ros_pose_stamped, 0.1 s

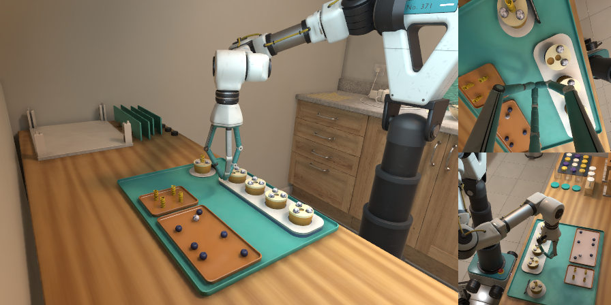R 468 -248 64, 0 0 -100, -59 81 0, 0, tips 0 -5 200, 6 3 200, -5 3 200. Base. Camera 901 371 414, -55 -76 -35, -82 57 4
pose: {position: {x: 0.4684, y: -0.2478, z: 0.0644}, orientation: {x: 0.311, y: -0.950, z: 0.000, w: 0.000}}
gripper: {position: 0.0000}
thumb: {thumb_x: 0.0000, thumb_y: -0.0050, thumb_z: 0.1997}
index: {index_x: 0.0055, index_y: 0.0033, index_z: 0.1999}
middle: {middle_x: -0.0046, middle_y: 0.0033, middle_z: 0.2002}
base: {forward: 0.0000, left: 0.0000, turn_left: 0.000}

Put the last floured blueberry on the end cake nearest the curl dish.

pose: {position: {x: 0.4874, y: -0.2355, z: 0.0661}, orientation: {x: 0.311, y: -0.950, z: 0.000, w: 0.000}}
gripper: {position: 0.0144}
thumb: {thumb_x: 0.0000, thumb_y: -0.0160, thumb_z: 0.1997}
index: {index_x: 0.0135, index_y: 0.0083, index_z: 0.1999}
middle: {middle_x: -0.0137, middle_y: 0.0083, middle_z: 0.2002}
base: {forward: 0.0001, left: -0.0001, turn_left: 0.000}
